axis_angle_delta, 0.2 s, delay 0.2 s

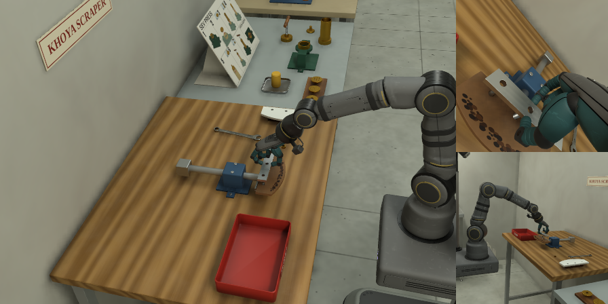R 514 -6 91, 0 0 -100, 100 2 0, 12, tips 14 21 91, 14 55 92, 5 37 53. Base. Camera 272 1031 1023, 25 -73 -63, -96 -28 -6

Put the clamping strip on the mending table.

position: -1.8 -2.8 0.6; gripper: 0.0; thumb: 0.0 0.8 -0.4; index: 0.2 -1.0 -0.4; middle: 0.0 0.0 0.1
base: 0.0 0.0 0.0
